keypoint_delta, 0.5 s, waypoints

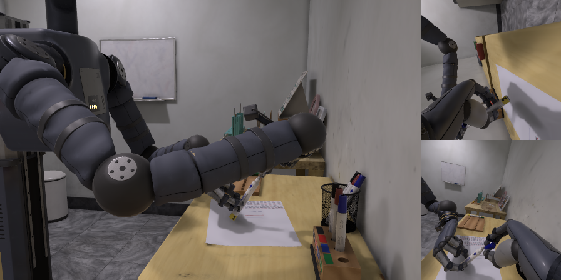R 127 200 793, -32 80 50, 39 -37 85, 5, tips 16 36 124, 24 56 126, 6 57 125, -10 43 56, -22 42 51. L 69 295 831, 79 51 -34, 39 2 92, 11, tips 16 -34 124, 24 -60 125, 7 -60 125, -10 -43 56, -22 -41 51. Base. Camera 354, 0 16 99, 100 0 0

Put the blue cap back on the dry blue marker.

R497508506502497505497501496t501512496i498492497m500493496r500500500l500500500 L498518500503486489511488509t502482494i498510496m499508497r500500500l500500500 B500500500
